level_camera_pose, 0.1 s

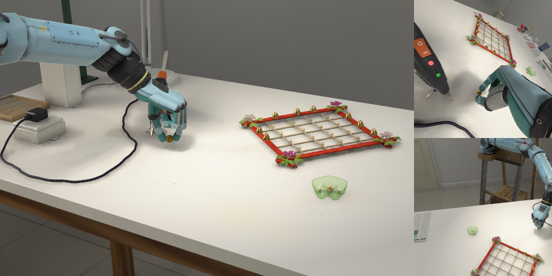R -107 556 1409, 0 100 4, 100 0 5, 5, tips 15 32 124, 16 60 125, 6 44 71, -10 40 63, -21 39 57. Camera 586, -2 37 93, 100 4 0
R473639602500600504600500505005t500500500i500500500m500500500r500500500l500500500

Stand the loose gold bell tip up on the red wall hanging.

R484634600496598520599500517001t500502499i500498499
